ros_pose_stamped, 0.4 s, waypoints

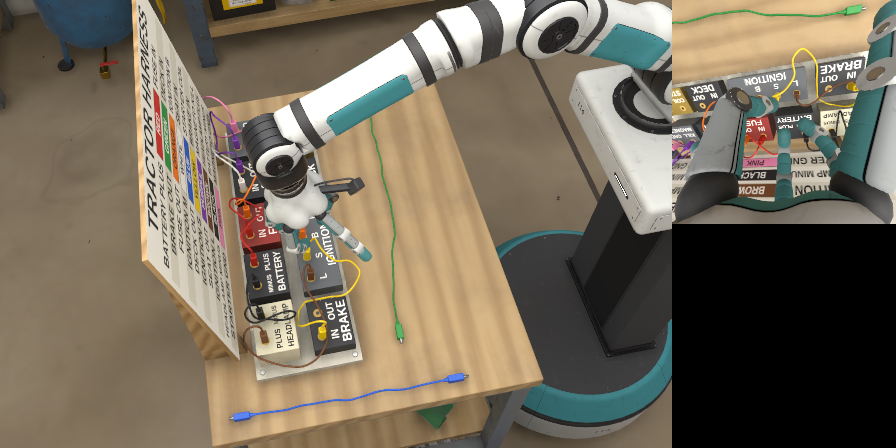R 706 101 183, -14 -6 -99, 89 44 -16, 35, tips 0 -24 145, 111 -37 130, 16 21 145, -15 21 145, -110 -36 131. Base. Camera 731 747 1171, -6 -55 -84, -98 18 -5
pose: {position: {x: 0.7062, y: 0.1008, z: 0.1825}, orientation: {x: -0.526, y: -0.847, z: 0.066, w: 0.044}}
gripper: {position: 0.0349}
thumb: {thumb_x: 0.0000, thumb_y: -0.0243, thumb_z: 0.1451}
index: {index_x: 0.1115, index_y: -0.0365, index_z: 0.1301}
middle: {middle_x: 0.0155, middle_y: 0.0212, middle_z: 0.1451}
ring: {ring_x: -0.0150, ring_y: 0.0210, ring_z: 0.1454}
little: {little_x: -0.1103, little_y: -0.0361, little_z: 0.1315}
base: {forward: 0.0000, left: 0.0000, turn_left: 0.000}

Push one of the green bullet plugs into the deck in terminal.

pose: {position: {x: 0.6675, y: 0.0135, z: 0.1724}, orientation: {x: -0.433, y: -0.891, z: 0.122, w: 0.059}}
gripper: {position: 0.0398}
thumb: {thumb_x: 0.0000, thumb_y: -0.0283, thumb_z: 0.1461}
index: {index_x: 0.1123, index_y: -0.0360, index_z: 0.1295}
middle: {middle_x: 0.0163, middle_y: 0.0223, middle_z: 0.1467}
ring: {ring_x: -0.0160, ring_y: 0.0230, ring_z: 0.1464}
little: {little_x: -0.1129, little_y: -0.0370, little_z: 0.1289}
base: {forward: 0.0000, left: -0.0005, turn_left: 0.000}
